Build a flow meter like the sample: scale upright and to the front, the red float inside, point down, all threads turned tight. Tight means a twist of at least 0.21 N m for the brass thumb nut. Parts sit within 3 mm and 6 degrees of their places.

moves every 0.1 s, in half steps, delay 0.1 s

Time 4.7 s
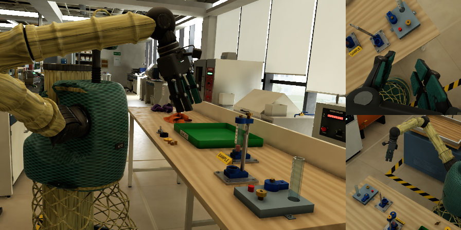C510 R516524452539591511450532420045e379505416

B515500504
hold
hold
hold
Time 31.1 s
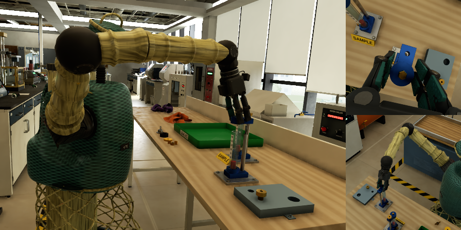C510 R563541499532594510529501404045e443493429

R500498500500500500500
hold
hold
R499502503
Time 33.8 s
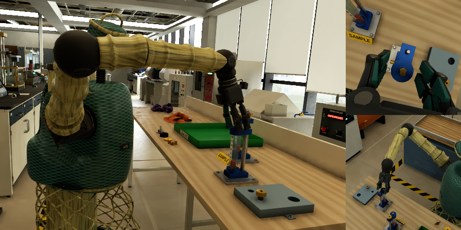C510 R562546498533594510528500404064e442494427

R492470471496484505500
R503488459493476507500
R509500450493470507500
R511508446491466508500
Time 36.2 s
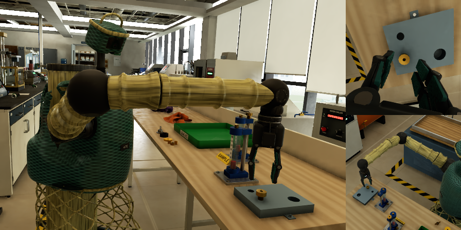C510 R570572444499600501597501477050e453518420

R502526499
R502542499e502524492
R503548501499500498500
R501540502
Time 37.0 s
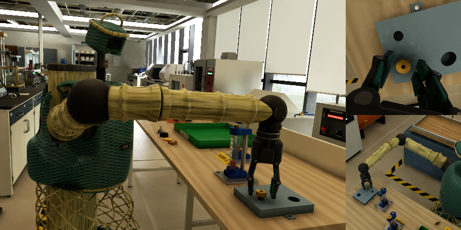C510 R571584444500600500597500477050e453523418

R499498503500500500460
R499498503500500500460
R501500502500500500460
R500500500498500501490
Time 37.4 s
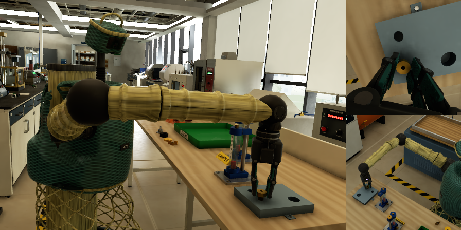C510 R571584444500600500597500477027e453523418

R500500500500500500490
R500500500500500500490
hold
hold
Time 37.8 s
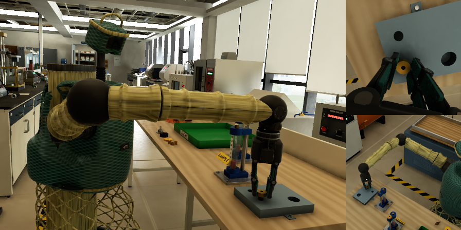C510 R571584444500600500597500477027e453523418

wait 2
R501490502
R499478503
R500458510500494500500
R499446520500488500500
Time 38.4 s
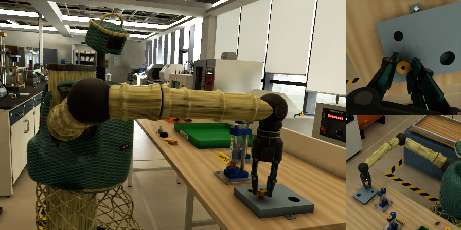C510 R571582444500600500597500477027e453522418

R501444536500478500500
R500448549500470500500
R500450556500464500500
R499452559500462500500
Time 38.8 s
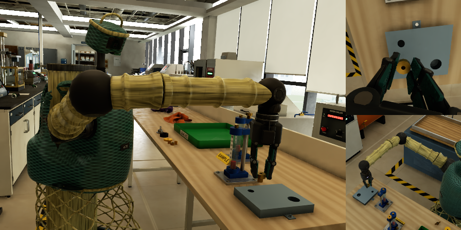C510 R571569452500600500600500495027e455516421

R500454560500462500500
R501454558500462500500
R502452559501462502500
R499452559501464502500
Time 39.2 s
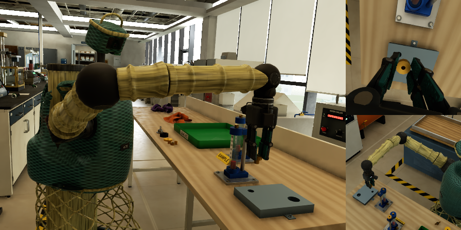C510 R571561463500600500598500520027e457513424

R499452559500464500500
R499452559500462500500
R499452559500462500500
R501452558500462500500
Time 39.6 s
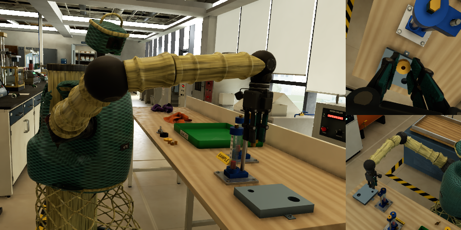C510 R571549477500600500587500550027e462508430

R501452558500464500500
R501452558500464500500
R500454560500462500500
R499454559500462500500
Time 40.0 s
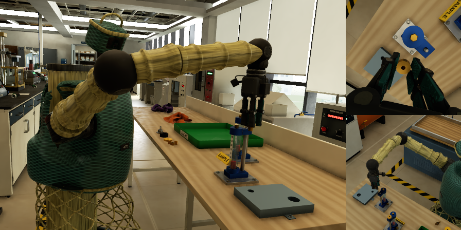C510 R571540488500600499572500569027e465505434

R499462552501468502500
R501470543501472502500e520498518
R500486529500482500500
R500498514500492500500
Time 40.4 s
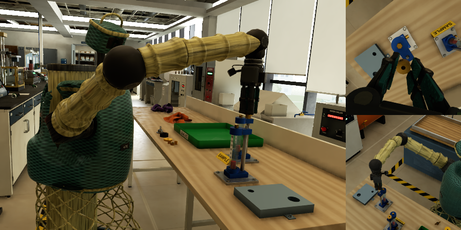C510 R571532499500600500553500585027e470502440

hold
R500500500502498499500
R500500500
R498500501500500500500
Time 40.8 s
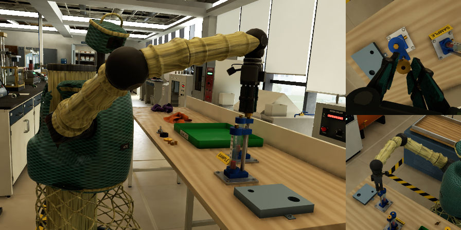C510 R571532501500600500549500587027e471502440

R501502502
R501516502
R503530501
R502534499
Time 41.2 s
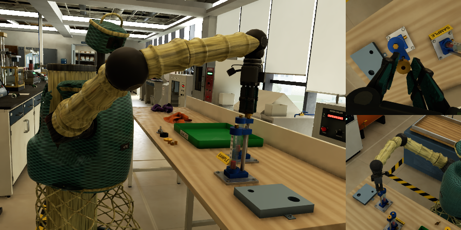C510 R571533501500600500549500587027e471503440

R500528500
R498520501
R500514500
R501512502
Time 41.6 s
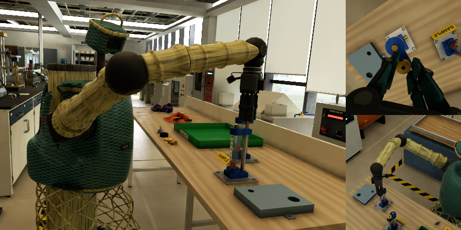C510 R571539501500600500549500587027e471506438

R501512502500508500500
R501508502500544500500
R502504499500584500500
R502504499500604500500
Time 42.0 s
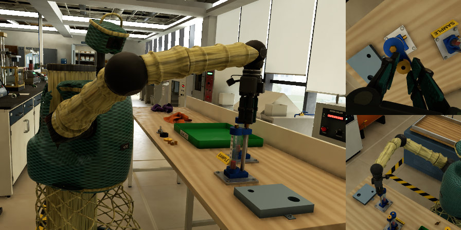C510 R571541501500600500560500580027e471505438

R500504500500608500500
R500504500500608500500
R500502500500608500500
R500502500498608501500
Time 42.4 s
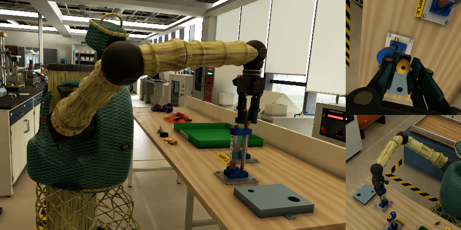C510 R571541501500600500599500514027e468498440

R498502501498608501500
R498502501500608500500
R498502501500610500500
R498502501501612502500
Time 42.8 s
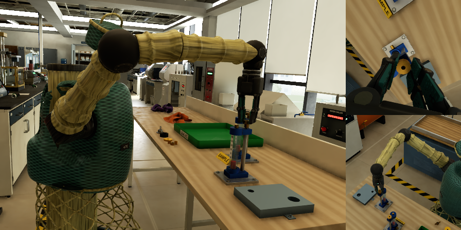C510 R571541501501600500579500439027e464490444

R497502502501612502500
R498502504499612503500
R498502504499612503500
R498500504501612502500
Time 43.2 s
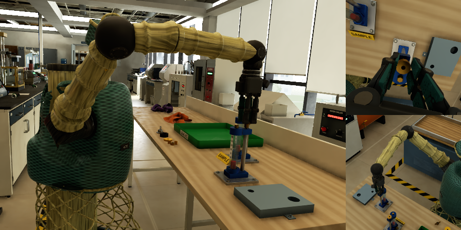C510 R571542501501600500508500400027e461481450

R498500504500612500500
R499500506501614502500
R499500506501614502500
R499500506501612502500
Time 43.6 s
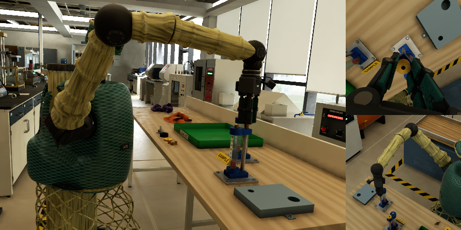C510 R571542501501600500423501436027e457469462

R500500507498612501500
R500500507498612501500
R502500506500610500500
R502498506501582502500
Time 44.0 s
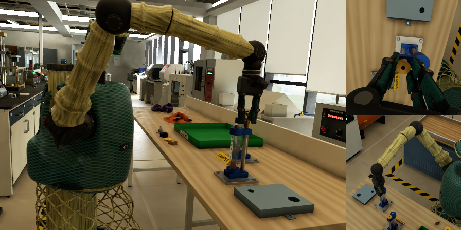C510 R571542501501600500400501503027e456462472

R502498506500538500500
R502498506500510500500
hold
R502498506500498500512
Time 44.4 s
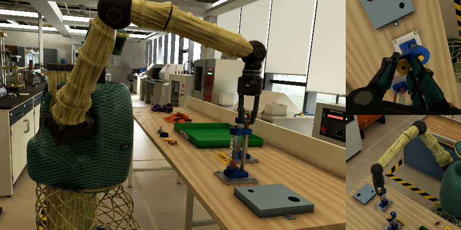C510 R571542501500600500408500540027e455458478

R502500506500490500500
R501500504500480500500e504520463
R498500501500454500500
R498500497503422501500
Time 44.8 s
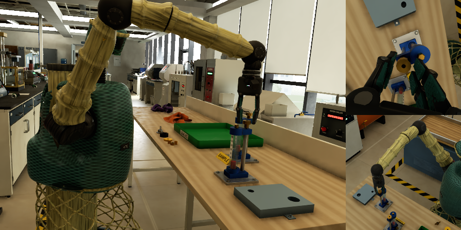C510 R571542502500600499406500534039e456460476

R498498501500402500500
R501498502500396500500
R500500500500396500500
R499502498500396500500
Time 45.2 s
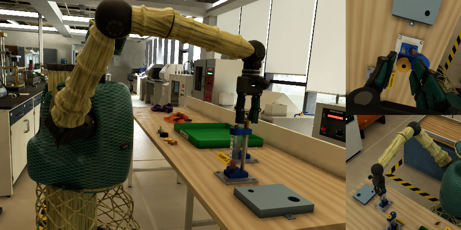C510 R571542501500600500405500469039e458468463

R497500499500396500500
R500500500500396500500
R500500500500396500500
R500500500500396500500
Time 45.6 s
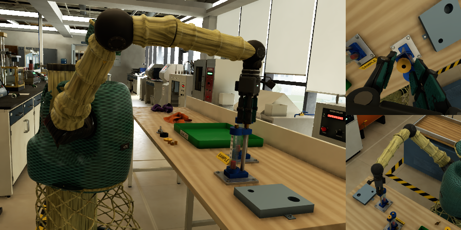C510 R571542501501600500463500407039e461480451

R500500500500398500500
R500500500500404500500e512530482
R502500499500406500500
R500500500500402500500
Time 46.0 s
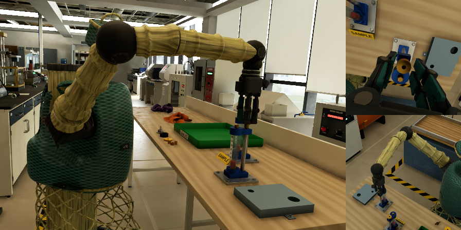C510 R571542501501600500527500404039e462485447

R500502500498398501500
R500502500498396501500
R501498502500396500500
R500500500500396500500
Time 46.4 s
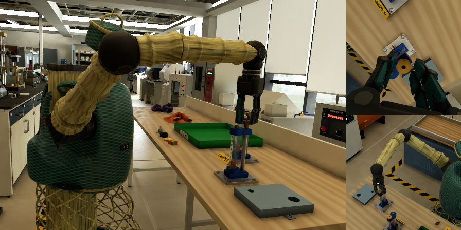C510 R571542501500600500586500449039e465493443

R502500499500396500500
R501500502500396500500
R501500502498396501500
R501500502498396501500
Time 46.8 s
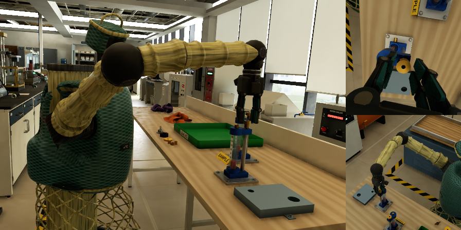C510 R571541501500600500597499523039e468501439

R501500502500396500500
R501500502500396500500
R501500502500396500500
R502500503500394500500
